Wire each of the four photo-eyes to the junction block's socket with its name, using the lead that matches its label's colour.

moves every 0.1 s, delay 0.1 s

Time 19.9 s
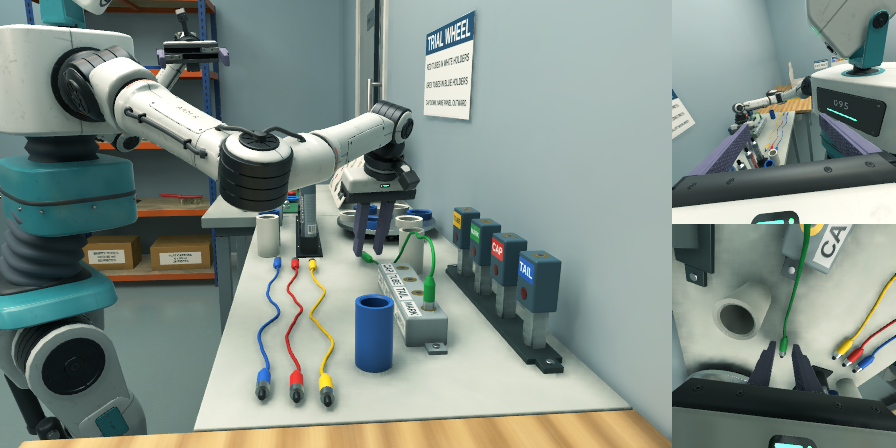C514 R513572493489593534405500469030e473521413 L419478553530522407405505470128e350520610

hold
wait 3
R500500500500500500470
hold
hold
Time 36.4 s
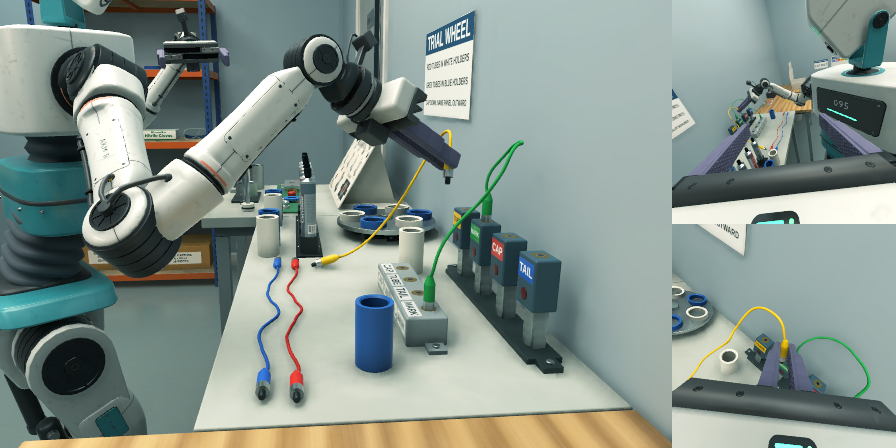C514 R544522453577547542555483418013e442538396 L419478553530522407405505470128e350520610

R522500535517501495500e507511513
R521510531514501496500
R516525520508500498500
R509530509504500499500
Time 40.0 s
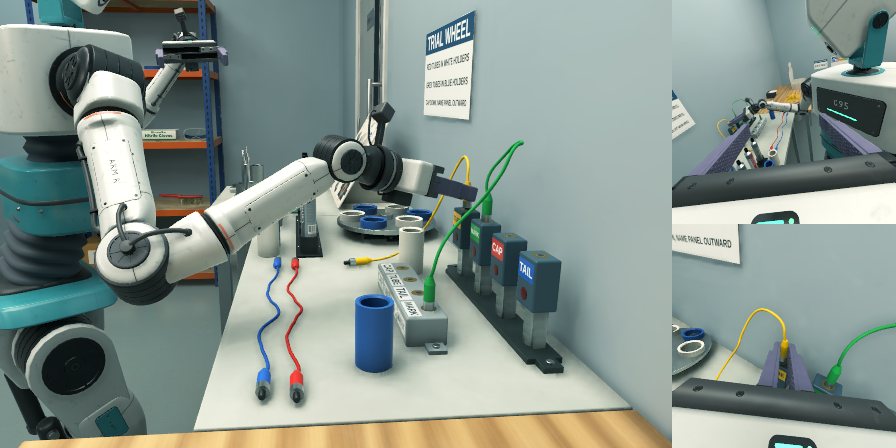C514 R555538469582527550553499415013e438549404 L418478553530522407405505470128e350520610

R501532499
hold
R501527500
R501519500497500506500
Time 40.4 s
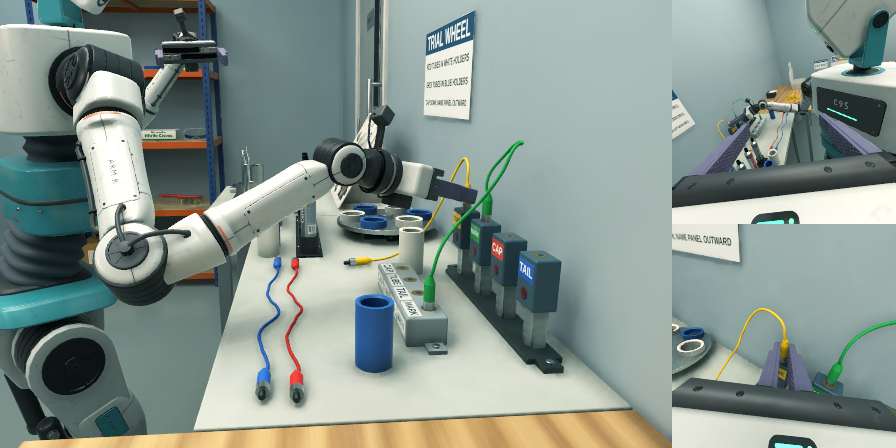C514 R555539469582528550553499415013e438549404 L418478553530522407405505470128e350520610

R500511499498500504500e501496496
R500505499499500503500
R500500499500500502500
R500499499
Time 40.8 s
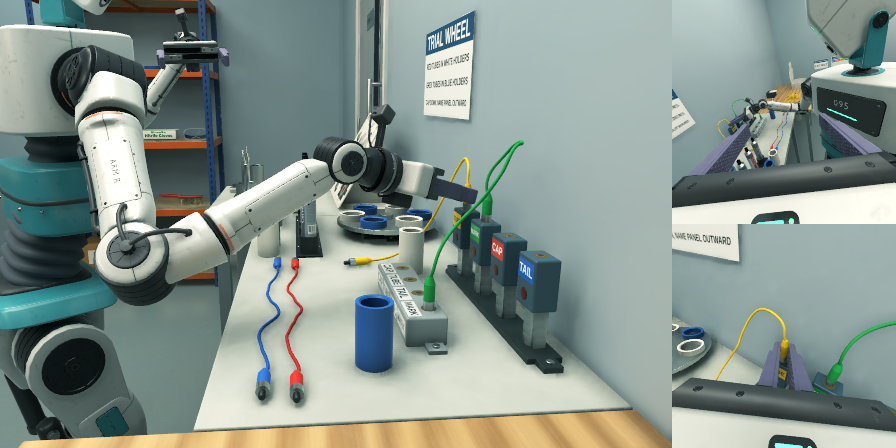C514 R555539469581529550553499415013e438548404 L419478553530522407405505470128e350520610

hold
R499498499500500500500
hold
R499499499500500500517
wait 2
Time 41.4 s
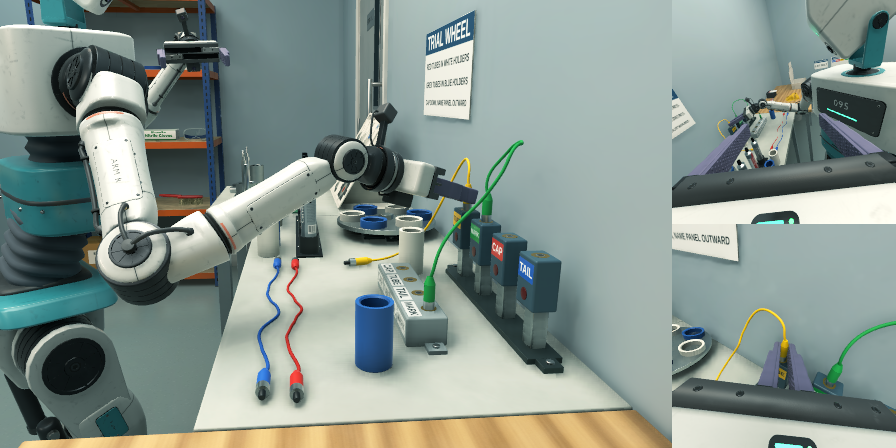C514 R555539469581529550553500415013e438548404 L419478553530522407405505470128e351520610

hold
R498499499
R489494494
R478489487
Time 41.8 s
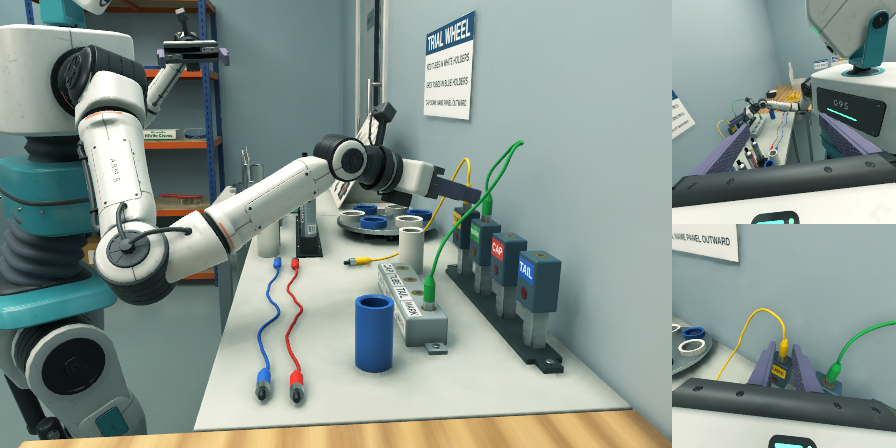C514 R554538468581529550553500415030e436548403 L419478553530522407405505470128e350520610

R467484480
R460481476
R457481475499500503500
R458483478498500506500
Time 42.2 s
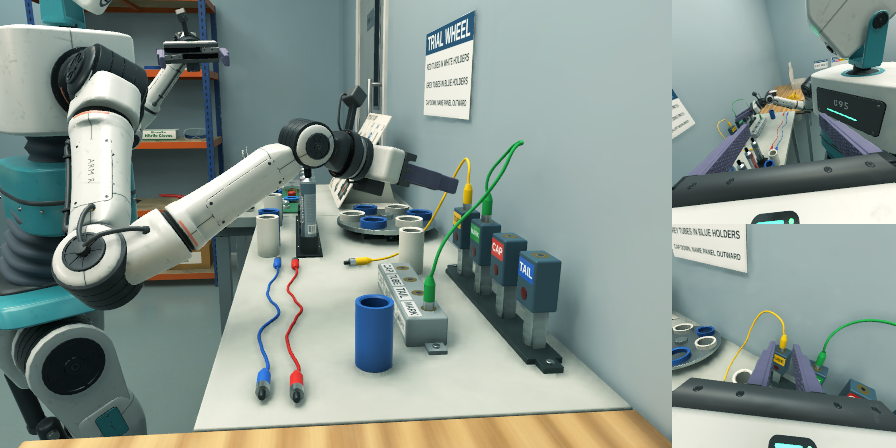C514 R539531458581530550553500415030e422547397 L419478553530522407405505470128e350520610

R464489486496500511500e489481482
R471496495495500516500
R477502503494500518500
R481507510493501518500
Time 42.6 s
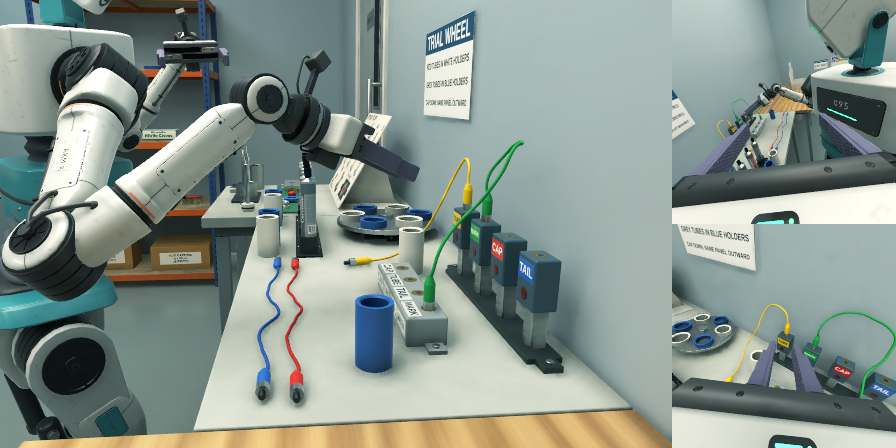C514 R523527453574548547552504415030e423538390 L419478553530522407405505470128e350520610

R486511515493502518500
R491514517493502518500
R494515518493501518500
R495515518493501518500
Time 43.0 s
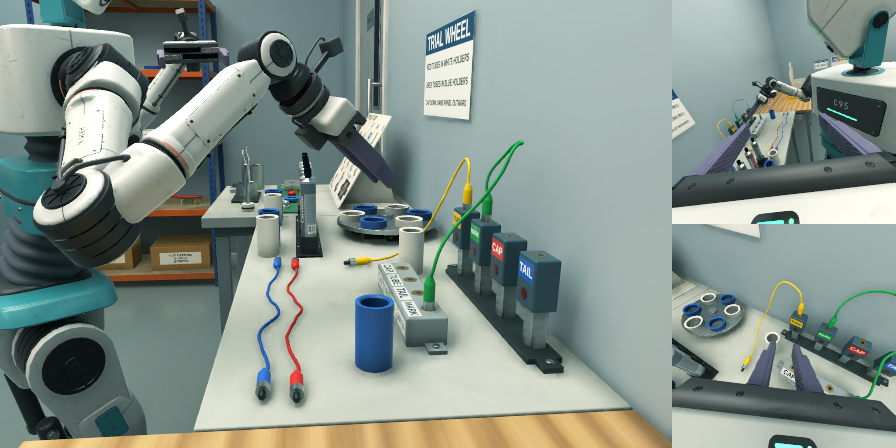C514 R518531459561568540548508413030e435528387 L419478553530522407405505470128e350520610

R497515518493502518500
R498515519493502517500
R498515519492502517500
R498515519492503517500
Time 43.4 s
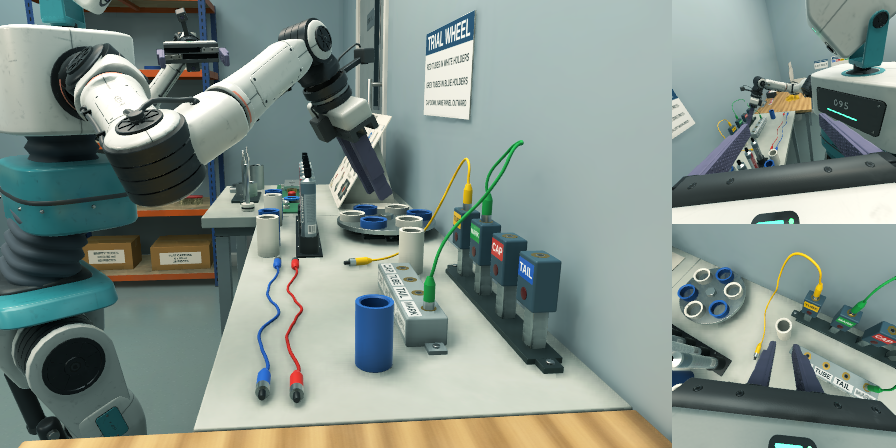C514 R516539468538588529543511410030e458507391 L419478553530522407405505470128e350520610

R498514519492503516500
R497514519492502516500
R498515518492502516500
R498516518492503516500
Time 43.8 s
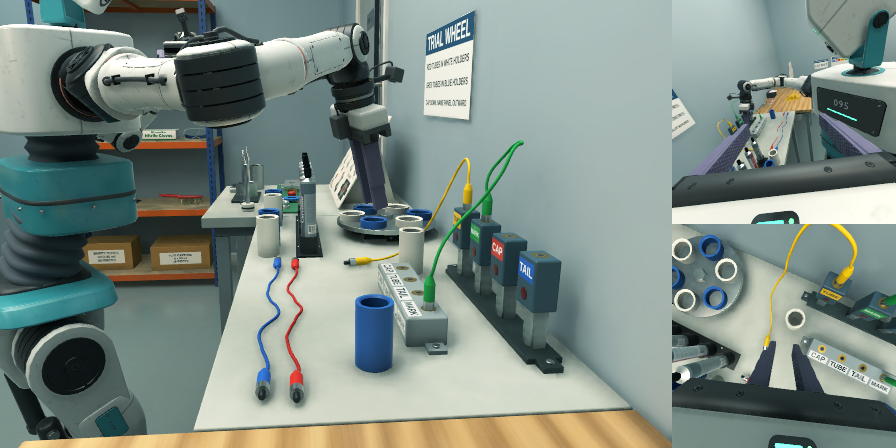C514 R515546476514598515536509407030e472488403 L419478553530522407405505470128e350520610

R497517517491503516500
R497518517491503516500e522466548
R497521517491502515500e519470553
R498524516492502514500e517480556
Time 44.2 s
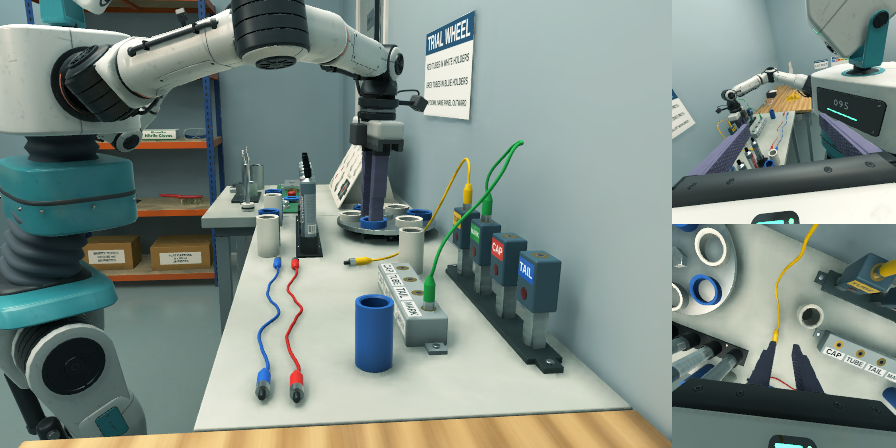C514 R514554484490599500530503405030e483473424 L419478553530522407405505470128e350520610

R497526512495502509500e511491541
R497524506498501503500e505498522
R498514502e502500509
hold
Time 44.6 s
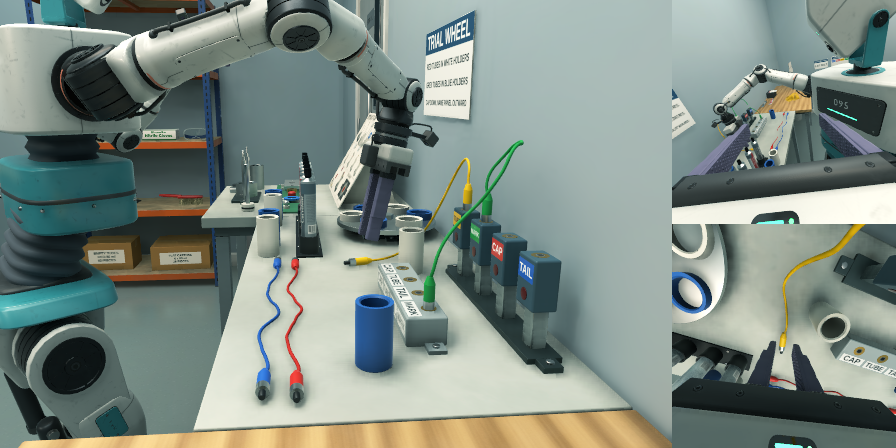C514 R513564488478597493528500404030e486471437 L419478553530522407405505470128e350520610

hold
hold
hold
R497513500500499500500e500498504
R494525499500498500500e502501508
